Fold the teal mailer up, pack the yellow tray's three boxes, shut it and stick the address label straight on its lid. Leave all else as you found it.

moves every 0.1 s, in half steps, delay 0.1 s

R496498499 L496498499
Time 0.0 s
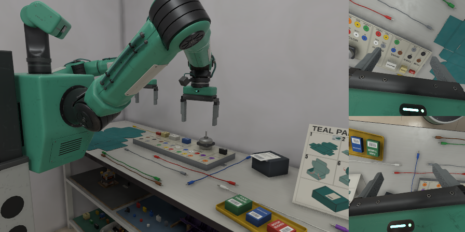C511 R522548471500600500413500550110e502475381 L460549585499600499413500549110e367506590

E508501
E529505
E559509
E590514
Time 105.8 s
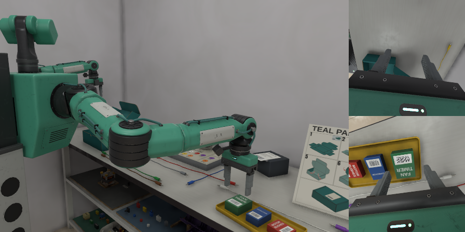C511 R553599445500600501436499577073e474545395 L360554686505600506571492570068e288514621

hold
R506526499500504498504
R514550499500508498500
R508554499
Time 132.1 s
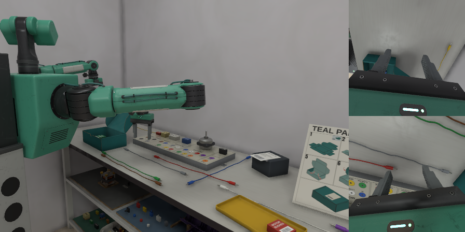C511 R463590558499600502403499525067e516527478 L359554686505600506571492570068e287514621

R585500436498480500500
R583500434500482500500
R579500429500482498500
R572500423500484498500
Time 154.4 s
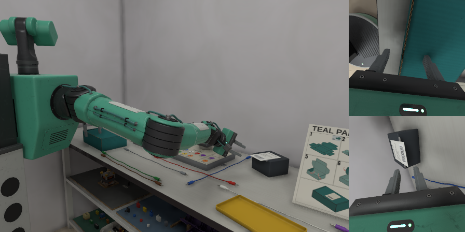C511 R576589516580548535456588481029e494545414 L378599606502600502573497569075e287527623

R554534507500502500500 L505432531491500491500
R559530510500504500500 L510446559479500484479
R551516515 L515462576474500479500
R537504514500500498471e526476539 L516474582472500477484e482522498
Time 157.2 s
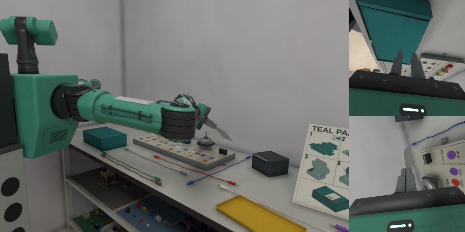C511 R546567543574554540453584474000e503538426 L386580638532588466573500569018e282534622

R408484555498492504500
R408484555497492506500
R408482555498492504500
R406484555498492504500
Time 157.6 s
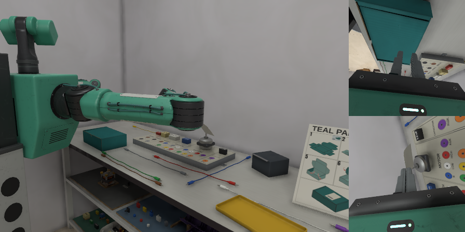C511 R526564556570557543452582469000e510533440 L386580638532588466573500569018e282534622

R405490551498494504500
R403496543498494504500e517468596
R398500536498494504500
R396502532498494504500
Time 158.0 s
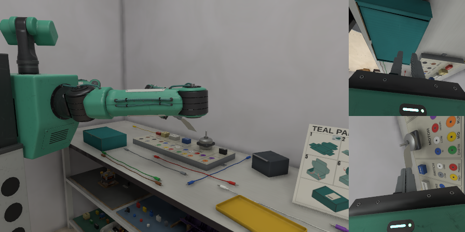C511 R504563567567559545452581466000e515527459 L386580638532588466573500569018e282534622

R397508530498494504500
R399510528
R397510528498496504500e488476621
R395508528498494504500e478476624
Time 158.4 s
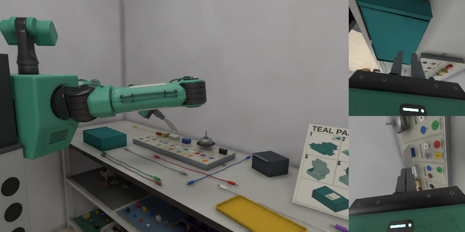C511 R478565575563562547451579462000e515520490 L386580639532588466573500569018e282534622

R397508526498494502500e472486622
R399510528498494502500e462492623
R399510528498494504500e450486620
R397508528498494504500e438464617
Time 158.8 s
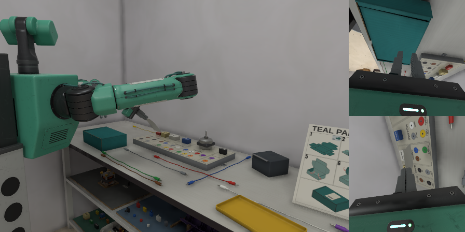C511 R458567581560563549451577459000e509518510 L386580639532588466573500569018e282534622

R397508528500496504500e423438611
R397508528500496504500e408422604
R399508526498494504500e401424589
R399508526e404454583
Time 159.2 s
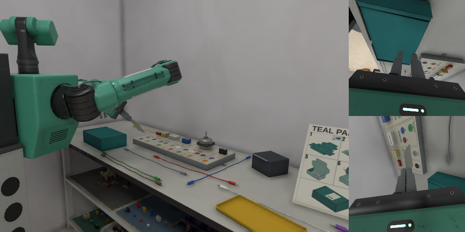C511 R432570588556566550451576456000e486501541 L386580639532588466573500569018e281534622

R400510533498496502500e398466577
R404510539498494504500e403480565
R411506550e418502556
R418506560e427514551
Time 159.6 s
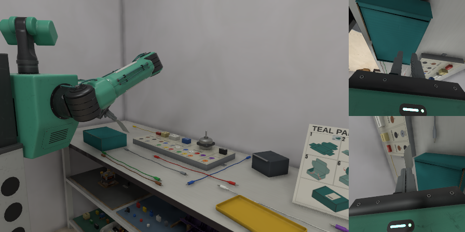C511 R411572598554567551451574454000e465497556 L386580639532588466573500569018e281534622

R423506569
R429506569
R442504559
R460502542
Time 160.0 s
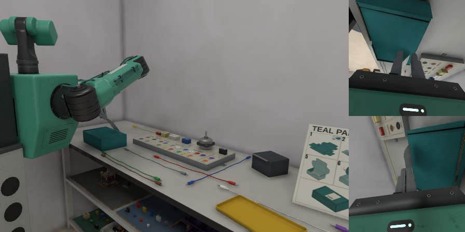C511 R395574613554567551451574454000e449501565 L386580639532588466573500569018e281534622

R482500522
R497498506
R502498498
hold
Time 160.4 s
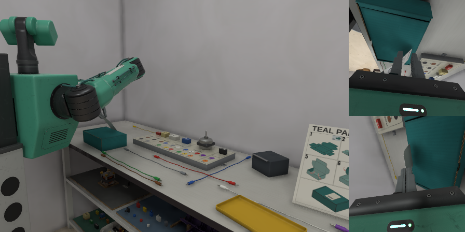C511 R392574616554567551451574454000e446502566 L386580639532588466573500569018e281534622

hold
hold
R504498496
R506498497
hold
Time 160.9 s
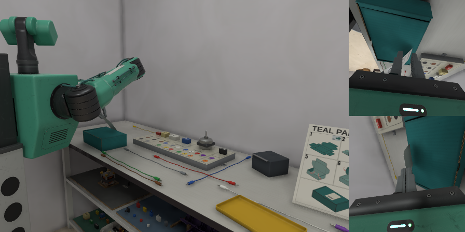C511 R392574616553567551451574454000e447502566 L386580639532588466573500569018e281534622

hold
hold
R502514496 L509504487
R503530492500502500500e493516507 L518510476
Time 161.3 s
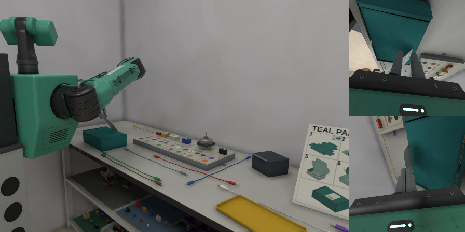C511 R393574616554567551451574454000e447502566 L386580638532588466573500569018e281534622

R495534487 L525514466500502502500
R486532483 L530516461
R480534478 L532520457502502500500
R480536478 L532522457e522510502
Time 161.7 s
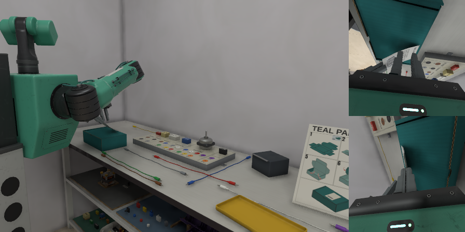C511 R391582613554567551451574454000e444506568 L392584631531589466573501568018e285536622

R484536480 L532522455500502500500e524510502
R487534485 L530526459e524512502
R493530489 L528530464e524516502
R495522493 L523528472e520514502
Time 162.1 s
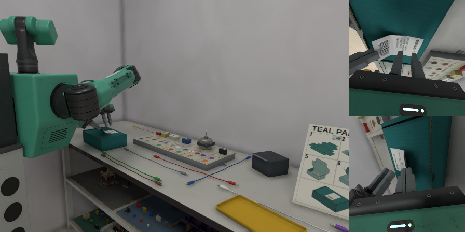C511 R387590610554567551451574454000e440511571 L398590622531589465574501567018e289538623

R497516494 L514524479
R498510496 L510518485
L505516492
L502516496
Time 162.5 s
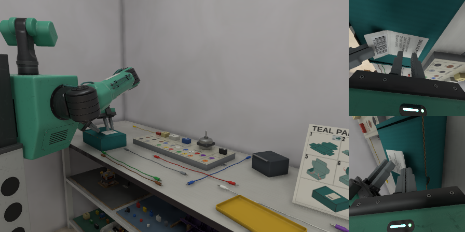C511 R386593609554567551451574455001e439514572 L401596618531589466574500567018e292541623

L502514498
L500512500
hold
L500510500500500500500
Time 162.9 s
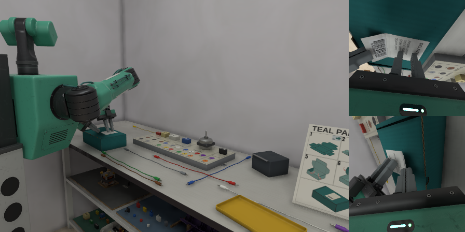C511 R386593609554567551451575455001e439514572 L401597618531588465574500567018e292542623

R502502498
hold
R502500498498500502510
hold
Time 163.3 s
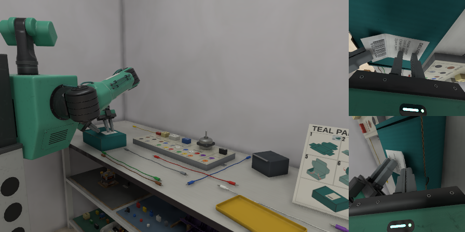C511 R386594609554567551450574455011e439515572 L401597618532588465574499567017e292542623

R500496496
R491494489e494492501
R482492480496500502500
R476492476493500505500
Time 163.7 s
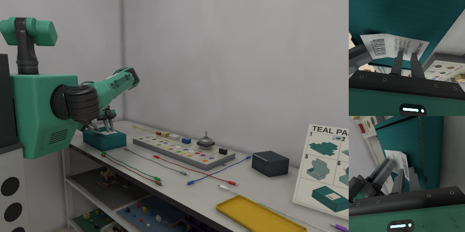C511 R385593608554568550450574454011e438514572 L401597618532588465574500567018e292542623

R474496473491500511500
R475494465489500515500
R482490456484500517500
R514480443484500517500
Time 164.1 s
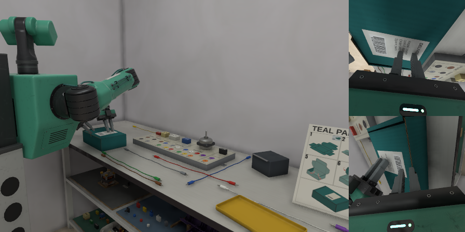C511 R379592601547576545444565448011e438515572 L401597618532588465574499567018e292542623

R549470432486500517500
R565466430487502515500e596480461
R569468430487502513500e599480453 L500506498
R569468430487500513500e598486445 L498494498
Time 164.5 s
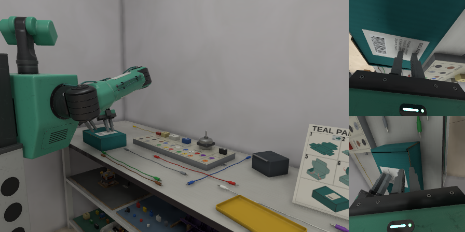C511 R391585585536586535436550442011e460512564 L401597618532588465574500567018e292542623

R569466430487500513500e599490437 L493478493
R569464430489500513500e599488427 L480474478
R565466430489502511500 L463482462
R554472441489502509500 L456496458
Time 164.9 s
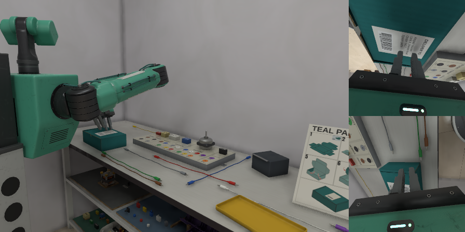C511 R406578570528592527432538438011e481509548 L397594614531589466574500567018e287539623

R538480457491500507500 L457506462
R522490478496500504500 L472516475
L489518489
L498518498
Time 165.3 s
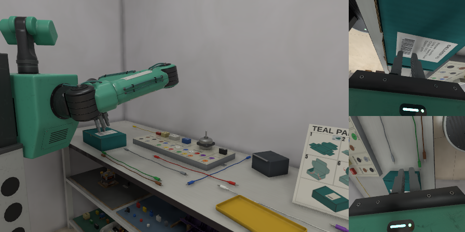C511 R412575564524594523431534436011e489509541 L391596609531589466574500567018e281541621

L500514500
L500508498
hold
hold
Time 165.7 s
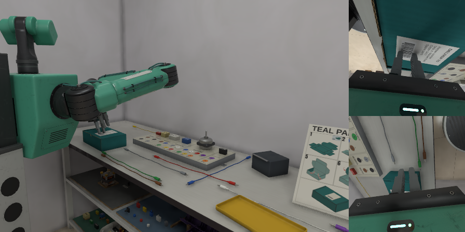C511 R412575564524594523431534436011e489509541 L391598609532588466574499567018e281542621

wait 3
R500498500
hold
hold
R498498498500500500509 L498476498e504482502
R500496498500500500520 L494448503500500502509
R500494498 L473438526
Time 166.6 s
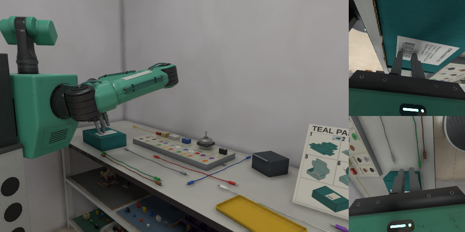C511 R412575565524594523431534436025e489509540 L391594609531588466574500567020e280538622

R498492498500500500509 L451446550500500500509
L438456562
R498496498500500500508 L433466568500502500509e455484488
R500496498 L435470568
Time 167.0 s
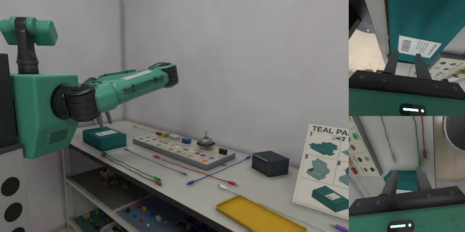C511 R411574565524594523431534436040e489508540 L382584619531588465574500567036e273536620

R502494498500500500507 L437468566500500500509
L435468566
R500496496500500500505 L438470564500500502506e475490492
R498496498 L449476551e485484492
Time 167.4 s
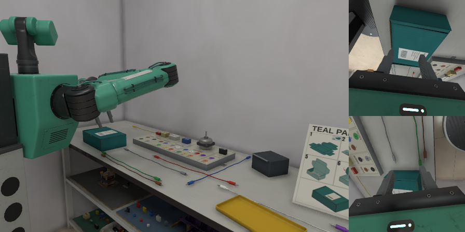C511 R412573565524594523431533436060e489508540 L365577636531588465574500567060e263533616

R500496498 L462480539e488490495
L480488520
hold
hold
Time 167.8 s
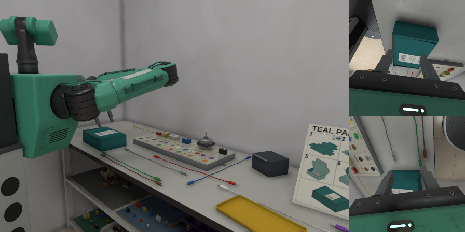C511 R411573565524594523431533436060e489507540 L358574644531588465574501567060e261531616

hold
hold
hold
L502498496
R500498496 L504498496
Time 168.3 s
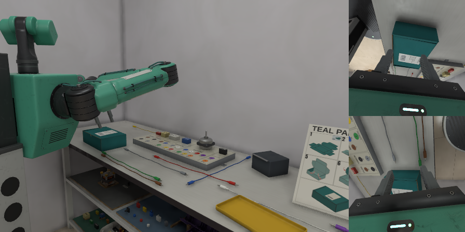C511 R411573565524594523431533436060e489507540 L358574643531588465574501567060e261531616

hold
hold
hold
hold
